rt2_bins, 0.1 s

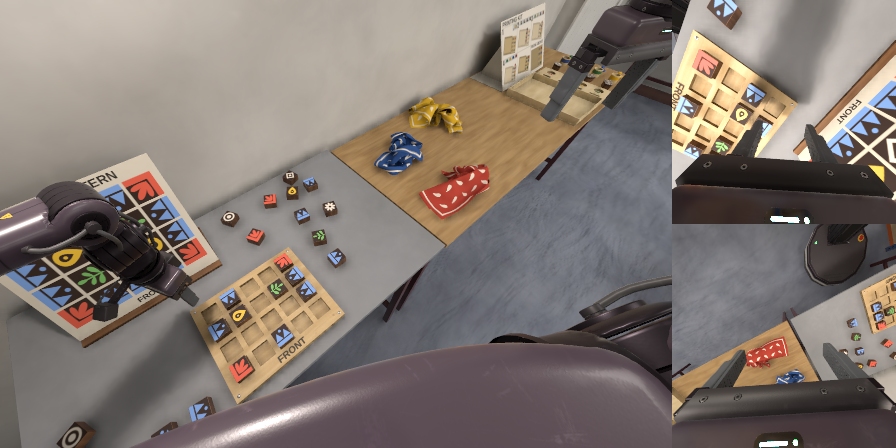R 395 -500 1283, 0 0 -100, 0 100 0, 110. L 434 242 944, 0 0 -100, 59 80 0, 60. Base. Camera 125 -22 1517, 56 -17 -81, -28 -96 0

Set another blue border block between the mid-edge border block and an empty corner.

0 128 128 128 128 128 128 0 128 128 128 128 128 128 116 126 123 137
